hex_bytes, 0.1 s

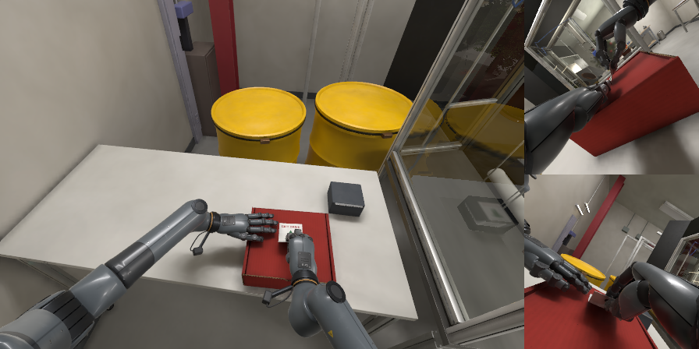R 85 639 337, -7 76 65, 14 -64 76, 0, tips 16 41 123, 24 52 124, 6 55 124, -13 47 120. L -43 720 398, 39 92 11, -91 40 -11, 28, tips 58 -103 74, 33 -143 96, 6 -152 101, -22 -144 97. Base. Head 7 46. Camera 769, 0 72 70, 100 0 0

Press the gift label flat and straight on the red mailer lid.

800800800800800800FEE8008008008008008008008008008008008008097E4808800800800B5A800800800800800800800800800800800800800800800800800
